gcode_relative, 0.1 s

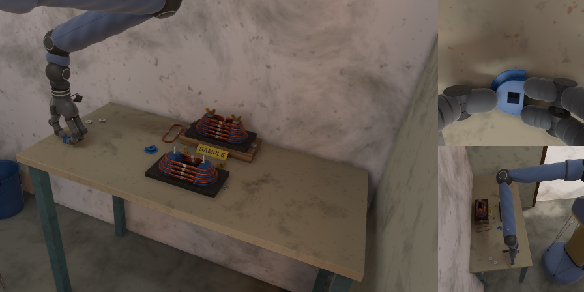R 678 -124 6, 1 0 -100, -45 -89 -1, 23, tips 0 -25 158, 15 21 159, -15 21 159. Base. Camera -435 -689 702, 86 0 -51, 5 -99 9

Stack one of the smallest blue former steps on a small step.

G91 G1 X-0.3 Y-0.9 Z5.9 A0.0 B0.0 C0.0 S7.4
